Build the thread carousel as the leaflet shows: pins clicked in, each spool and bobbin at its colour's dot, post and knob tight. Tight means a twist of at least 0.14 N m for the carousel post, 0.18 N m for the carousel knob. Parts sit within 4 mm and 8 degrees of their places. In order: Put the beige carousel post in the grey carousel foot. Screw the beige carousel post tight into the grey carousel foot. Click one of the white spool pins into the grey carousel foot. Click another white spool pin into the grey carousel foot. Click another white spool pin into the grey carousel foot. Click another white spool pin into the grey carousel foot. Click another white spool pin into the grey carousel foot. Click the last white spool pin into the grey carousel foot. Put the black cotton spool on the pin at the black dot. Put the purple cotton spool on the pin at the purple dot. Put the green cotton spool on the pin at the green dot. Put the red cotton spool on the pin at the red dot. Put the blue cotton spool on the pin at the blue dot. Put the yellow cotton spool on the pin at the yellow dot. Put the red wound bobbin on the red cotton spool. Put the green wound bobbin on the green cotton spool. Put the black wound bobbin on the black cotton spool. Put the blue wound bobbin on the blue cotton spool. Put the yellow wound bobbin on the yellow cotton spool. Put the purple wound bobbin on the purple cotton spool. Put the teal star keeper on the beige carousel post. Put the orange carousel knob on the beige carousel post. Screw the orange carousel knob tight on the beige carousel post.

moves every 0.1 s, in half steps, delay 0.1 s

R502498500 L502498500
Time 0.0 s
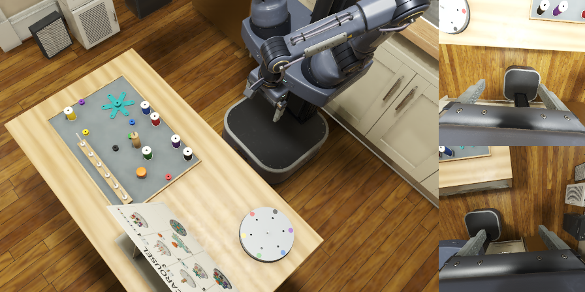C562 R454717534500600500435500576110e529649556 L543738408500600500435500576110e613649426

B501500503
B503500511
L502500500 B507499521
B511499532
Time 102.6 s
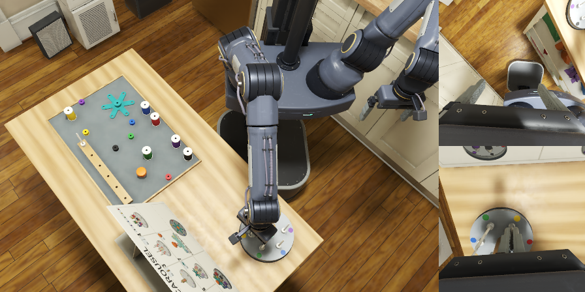C562 R537782322500600500430500571004e532680387 L627726393500600500400500498110e655649464

hold
R500494502500500500514
hold
hold
hold
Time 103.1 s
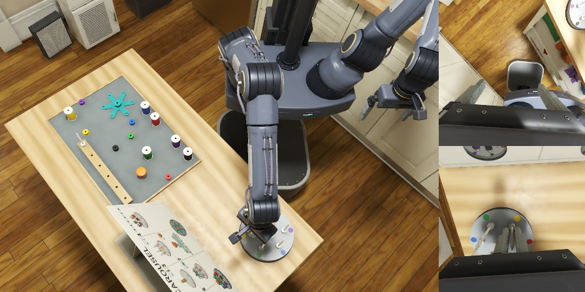C562 R537782322500600500430500571018e532679387 L627726393500600500400500498110e655649464

R498494502
R498468502
R498438502
R495424505
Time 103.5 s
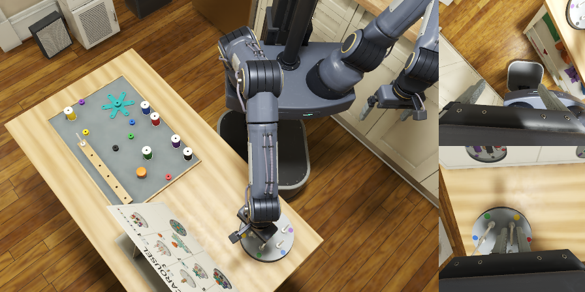C562 R537775322500600500430500571018e532676389 L627726393500600500400500498110e655649464

R485430510
R454446524
R424462542500500500503
R406476554
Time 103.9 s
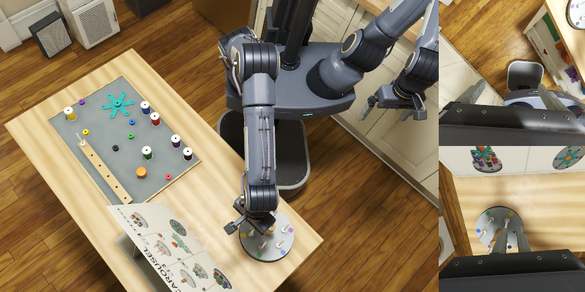C562 R528764326500600500430500571018e526668396 L627726393500600500400500498110e655649464

R404484554
R402490553
R400492555
R402494555
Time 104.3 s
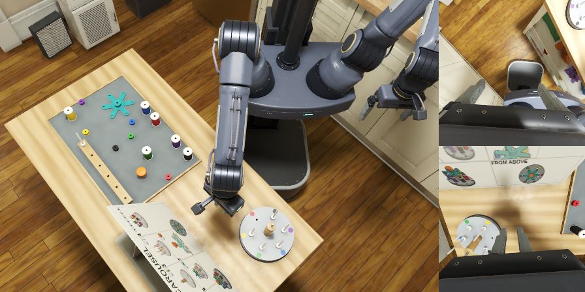C562 R508761337500600500430500571021e515662404 L627726393500600500400500498110e655649464

R400496555
R400496555
R402498553
R402498553
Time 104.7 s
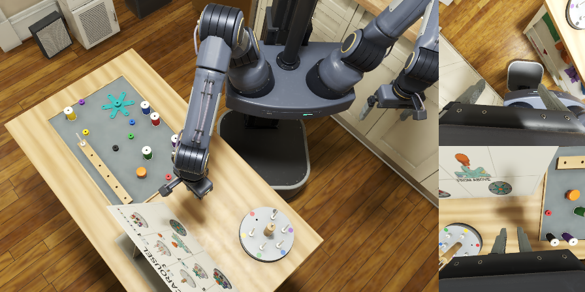C562 R487761348500600500430500571021e505659411 L627726393500600500400500498110e655649464

R402500553
R400500555
R402500555
R402500555
